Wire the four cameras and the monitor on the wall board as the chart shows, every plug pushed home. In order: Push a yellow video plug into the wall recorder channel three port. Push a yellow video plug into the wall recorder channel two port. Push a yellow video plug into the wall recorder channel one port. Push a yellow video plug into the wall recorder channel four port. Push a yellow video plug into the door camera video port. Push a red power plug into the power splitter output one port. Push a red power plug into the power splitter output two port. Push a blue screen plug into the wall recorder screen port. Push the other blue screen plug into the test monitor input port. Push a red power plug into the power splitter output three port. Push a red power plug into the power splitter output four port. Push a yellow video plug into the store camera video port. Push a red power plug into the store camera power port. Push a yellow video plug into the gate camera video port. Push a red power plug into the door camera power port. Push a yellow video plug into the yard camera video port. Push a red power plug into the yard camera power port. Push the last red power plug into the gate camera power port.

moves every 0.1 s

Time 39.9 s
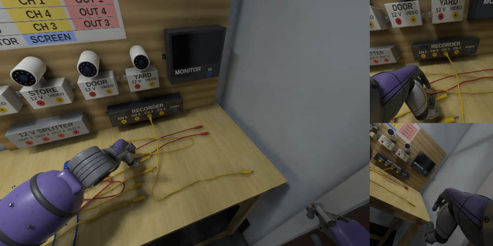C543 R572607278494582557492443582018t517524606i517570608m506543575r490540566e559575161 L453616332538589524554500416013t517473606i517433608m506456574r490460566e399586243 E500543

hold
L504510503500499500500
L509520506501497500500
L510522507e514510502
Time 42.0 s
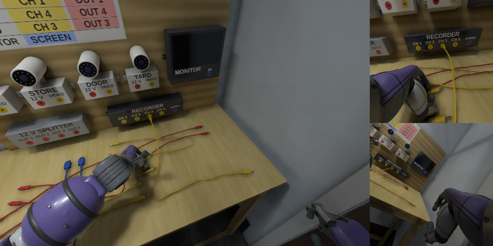C543 R572607278494582557492443582018t517524606i517570608m506543575r490540566e559575161 L458628336537589527558501418005t518466606i518435606m506456574r490460566e406592244 E500543

hold
hold
hold
hold
Lt500499500
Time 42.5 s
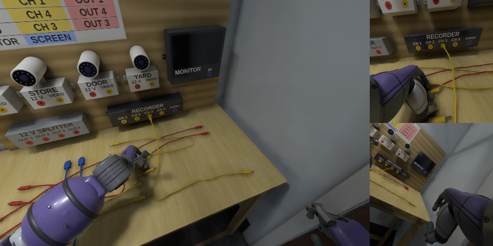C543 R572607278494582557492443582018t517524606i517570608m506543575r490540566e559575161 L458628336537589527558501418003t518464606i518435606m506456574r490460566e406592244 E500543

Lt500503500
Lt500499498i500503500m500500498r500500499
Lt500499500i500503501m499500500r500500501
Lm500500501
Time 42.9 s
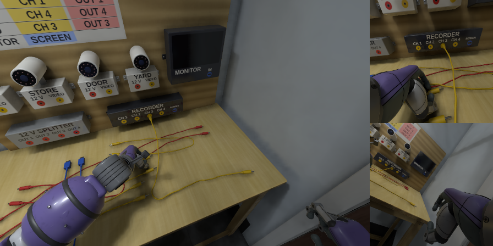C543 R572607278494582557492443582018t517524606i517570608m506543575r490540566e559575161 L458628336537589527558501418003t518464605i518435606m506456573r490460565e406592244 E500543

Li499498501m500500501r500500501
hold
hold
Lt500499500
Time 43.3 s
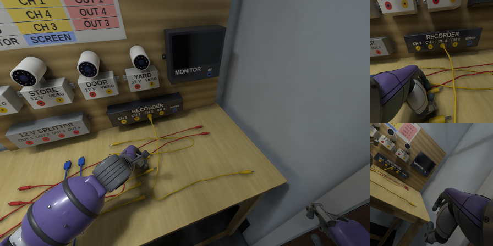C543 R572607278494582557492443582018t517524606i517570608m506543575r490540566e559575161 L458628336537589527558501418002t518463606i518435606m506456574r490460566e406592244 E500543

Lt500501498i500502500m500500499r500500499
Lt501497497i501506499m500500497r500500497
Lt501493495i502509497
Lm500500497r500500497
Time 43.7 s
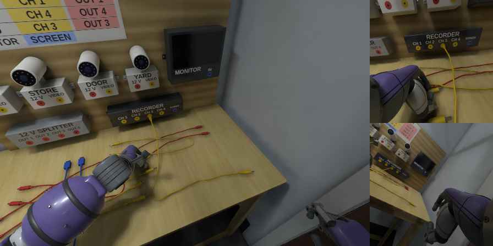C543 R572607278494582557492443582018t517524606i517570608m506543575r490540566e559575161 L458628336537589527558501418000t518461604i518438605m506456572r490460564e406592244 E500543

Lt499504502i499499502m500500502r500500502
Lt499500500i500503500m500500501r500500501
Lt500496498i500507498m500500498r500499498
Lt501492496i501508497r500500497
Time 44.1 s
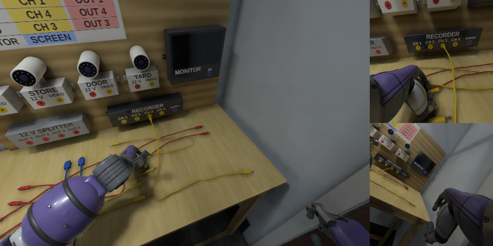C543 R572607278494582557492443582018t517524606i517570608m506543575r490540566e559575161 L458628336537589527558500418000t518462604i518439606m506457572r490460564e406592244 E500543

Li501508498m500500497r500500497
Lm500500497r500500497
Lm500500497
Li502508497m500500497r500499497
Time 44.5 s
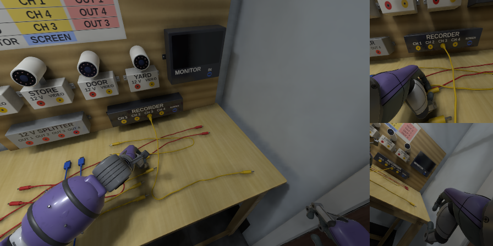C543 R572607278494582557492443582018t517524606i517570608m506543575r490540566e559575161 L458628336537589527558501418000t518461605i518439606m506456567r490459560e406592244 E500543

Lt501492496m500500497r500499497
hold
L501501499
L501493500m500499498r500499499
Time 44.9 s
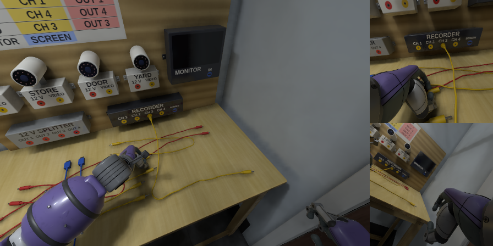C543 R572607278494582557492443582018t517524606i517570608m506543575r490540566e559575161 L458628336537589527558500418000t518461605i519439607m506456564r490458557e406591244 E500543

L501484500
L500478500t501491496i501509496
L500478500
L500486500
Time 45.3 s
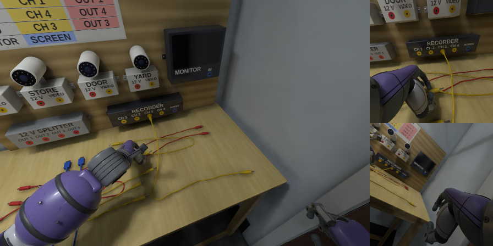C543 R572607278494582557492443582018t517524606i517570608m506543575r490540566e559575161 L458620336537589526558500418000t518461605i519439607m506455563r490457556e405590246 E500543

hold
L500499500
hold
hold
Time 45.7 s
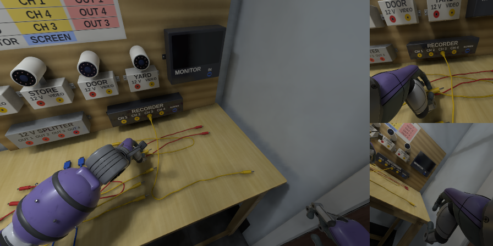C543 R572607278494582557492443582018t517524606i517570608m506543575r490540566e559575161 L458618336537589526558500418000t518461606i519439607m506455563r490457556e405590246 E500543

L500493494500505501500
L501486487500511501500
L501481479499518501500e471478494
L501483474499523501500e465471491
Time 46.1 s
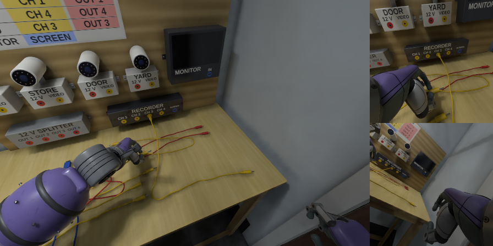C543 R572607278494582557492443582018t517524606i517570608m506543575r490540566e559575161 L458613330540590520544500410000t518461606i519439607m506455563r490457556e398585244 E500543

L501498472499525501500
L502515473500524500500
L501524477500520500500
L500527482500516500500
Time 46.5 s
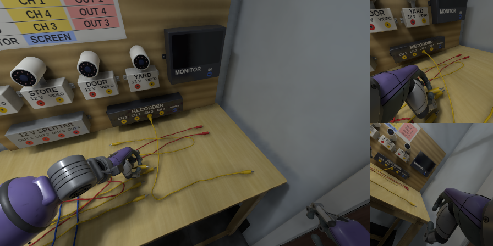C543 R572607278494582557492443582018t517524606i517570608m506543575r490540566e559575161 L459617318543590505512501401000t518461606i519439607m506455563r490457556e388575238 E500543

L500524490500510499500
L501519495499504499500
L500516498
L500513500500500500500
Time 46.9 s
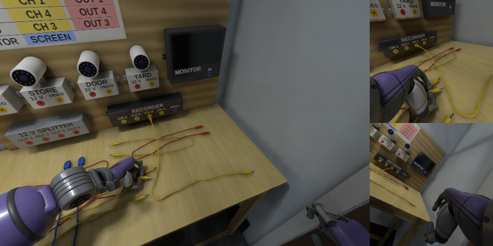C543 R572607278494582557492443582018t517524606i517570608m506543575r490540566e559575161 L460626315544590501502500400000t518461606i519439608m506455563r490457556e387575235 E500543

L500508500
hold
Li501511494
hold
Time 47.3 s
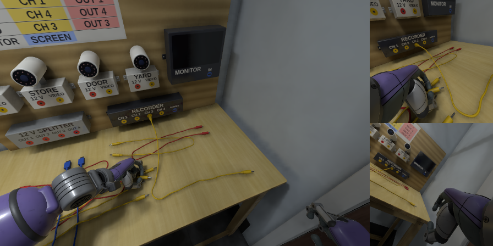C543 R572607278494582557492443582018t517524606i517570608m506543575r490540566e559575161 L459626316544590501502501400000t519460604i519439608m506455563r490457556e387576236 E500543

hold
Lt500495498i501507497
Lt500499500i500501500
Lt500501500i500499500
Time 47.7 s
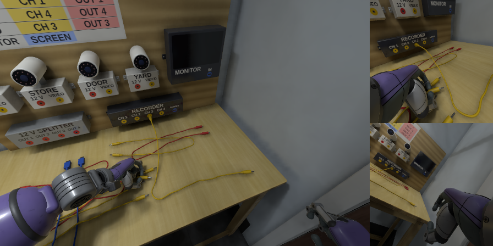C543 R572607278494582557492443582018t517524606i517570608m506543575r490540566e559575161 L459626316544590501502501400000t519460604i519439608m506455563r490457556e387576236 E500543

Lt500502500i500498500
Lt499503501i500498499
Lt499504503i500498500
Lt498510503i499495500m500501503r500501503
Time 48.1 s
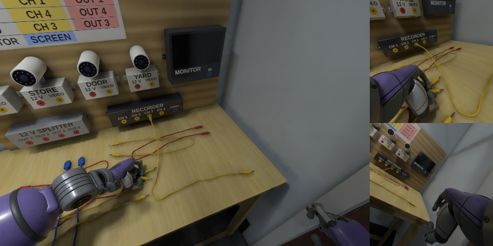C543 R572607278494582557492443582018t517524606i517570608m506543575r490540566e559575161 L459627315544590501502500400000t520461602i519436607m506455563r490457556e387576235 E500543

Lt498514504i499495500m500501507r500501505
Lt497516505i499496500m500501509r500501505
Lt496514506i499497500r500501506
Lt495514506m500500504r500501505
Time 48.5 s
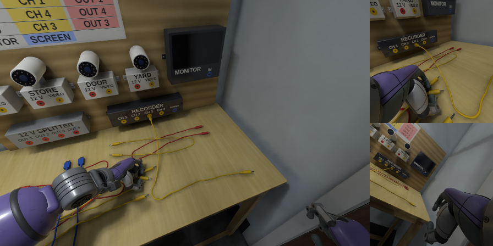C543 R572607278494582557492443582018t517524606i517570608m506543575r490540566e559575161 L460626316544590502502501400009t520469603i518431607m506457570r490459561e387576236 E500543

Li499500500m500500503
Lt493512505i500503500
hold
L497506498t491507503r500500501
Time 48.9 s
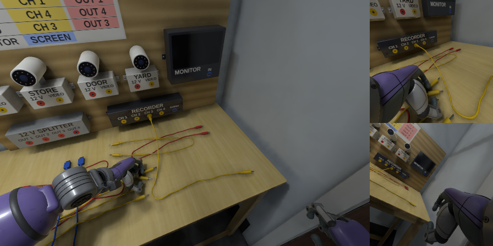C543 R572607278494582557492443582018t517524606i517570608m506543575r490540566e559575161 L460626316544590501502500400017t521476606i517432608m506457574r490459565e387576236 E500543

L493500498
L490492498t491503502
L489484499t493500501
L490479500t500495499
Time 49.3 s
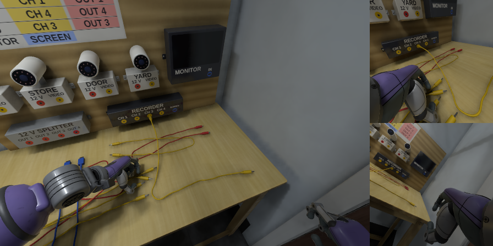C543 R572607278494582557492443582018t517524606i517570608m506543575r490540566e559575161 L457622315544590501502500400021t512480608i517433608m506457574r490459566e384571235 E500543

L491482500t504493498
L493488500t505494498
L497493501t504496499
L499497501
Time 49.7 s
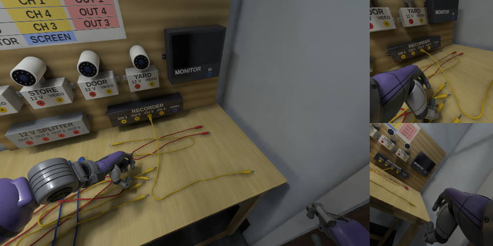C543 R572607278494582557492443582018t517524606i517570608m506543575r490540566e559575161 L454616315544590501502500400014t516473606i517433608m506457574r490459566e381567235 E500543

hold
hold
L500501501500504500500
L500501502500508499500
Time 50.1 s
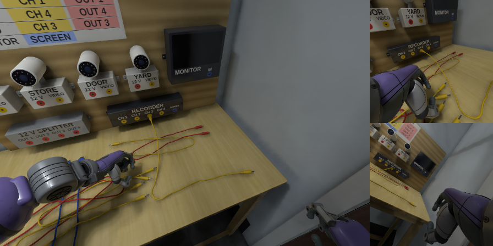C543 R572607278494582557492443582018t517524606i517570608m506543575r490540566e559575161 L454616315544590500500500400013t517472606i517433608m506457574r490459566e381566235 E500543

L499501503499509499500
L499501503499508499500
L500500502500505499500
L500500501
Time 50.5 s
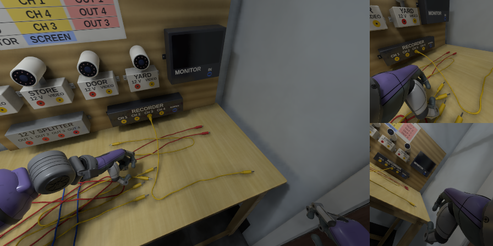C543 R572607278494582557492443582018t517524606i517570608m506543575r490540566e559575161 L453616316545589495489500401013t517472606i517433608m506457574r490459566e381564237 E500543

hold
hold
L490498494500496500500
L479496488500492500500
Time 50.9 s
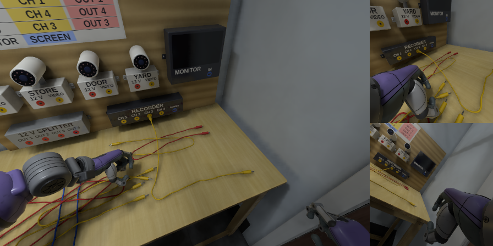C543 R572607278494582557492443582018t517524606i517570608m506543575r490540566e559575161 L450616314545589496493500400013t517472606i517433608m506457574r490459566e379563236 E500543

L466493480500486500500
L461492475500482500500
L472494476500478500500
L490499482500475500500e496486491
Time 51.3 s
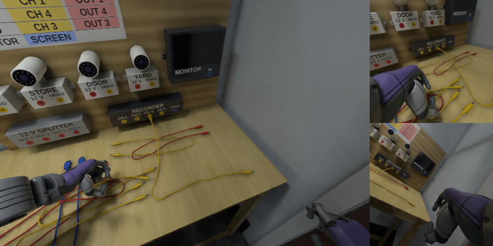C543 R572607278494582557492443582018t517524606i517570608m506543575r490540566e559575161 L438613305544589509521500402013t517472606i517433608m506457574r490459566e373545226 E500543

L512504492500475500500e509537493
L528507501500477500500e524576494
L530507503500483499500
L524506503500489500500
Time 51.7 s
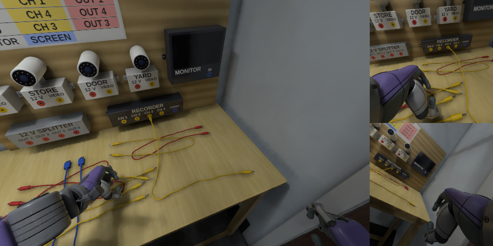C543 R572607278494582557492443582018t517524606i517570608m506543575r490540566e559575161 L447616306540589522549500413013t517472606i517433608m506457574r490459566e381567224 E500543

L514504501500494500500
L506501500
hold
hold
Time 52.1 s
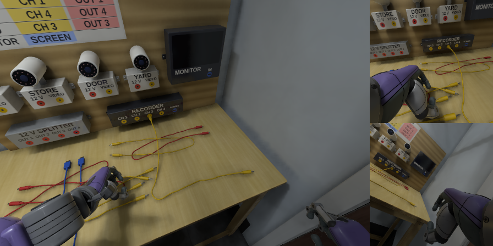C543 R572607278494582557492443582018t517524606i517570608m506543575r490540566e559575161 L450616306539589524552500415013t517472606i517433608m506457574r490459566e385575225 E500543

L505511503
L510520506500499500500
L511522507
L509520506
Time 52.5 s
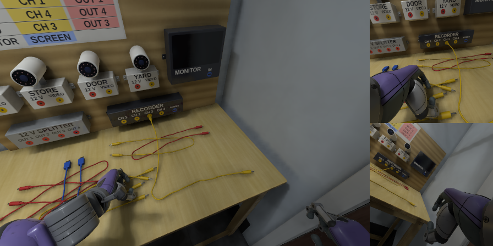C543 R572607278494582557492443582018t517524606i517570608m506543575r490540566e559575161 L453624308539589524553500415013t517472606i517433608m506457574r490459566e390581225 E500543

L507517504
L506513503
L503509501499500501500
hold
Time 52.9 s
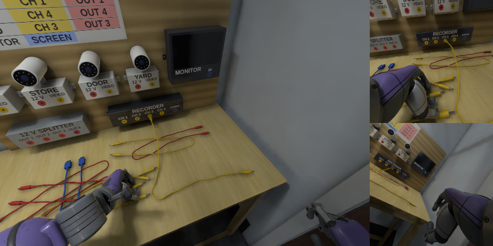C543 R572607278494582557492443582018t517524606i517570608m506543575r490540566e559575161 L455626310539589523552499415013t518473606i517433608m506457574r490459566e393584226 E500543

hold
hold
L503508499
Lt500498500i500504500
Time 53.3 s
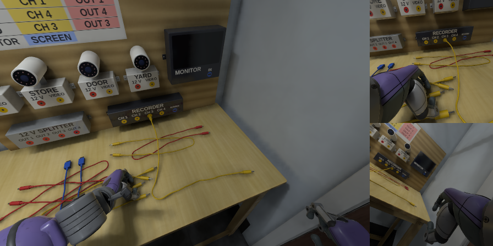C543 R572607278494582557492443582018t517524606i517570608m506543575r490540566e559575161 L455626310539589523552499415012t517472606i517433608m506457574r490459566e393584226 E500543

Lt500497500
Li500505500
Lt500497501i500505500
Lt500497501i500505500
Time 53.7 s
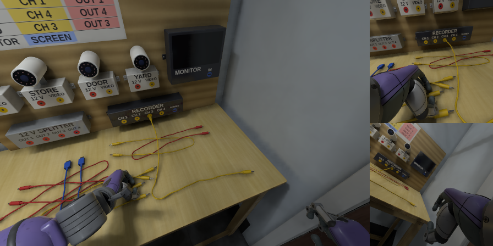C543 R572607278494582557492443582018t517524606i517570608m506543575r490540566e559575161 L455627310539589523552499415007t517470606i518439608m506457574r490459566e393584226 E500543

Lt500496500i500505500
Li501505500
Lt500497500i501505500
Lt500499500i500501500
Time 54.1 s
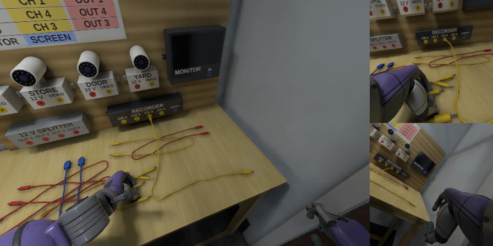C543 R572607278494582557492443582018t517524606i517570608m506543575r490540566e559575161 L455628310538589524553500415002t517467606i519443608m506457574r490459566e394585226 E500543

Lt500498499i500503498m500500499r500500499
Lt501493497i501508496m500500497r500500497
Lt501489495i502511494
Lm500500497r500500497
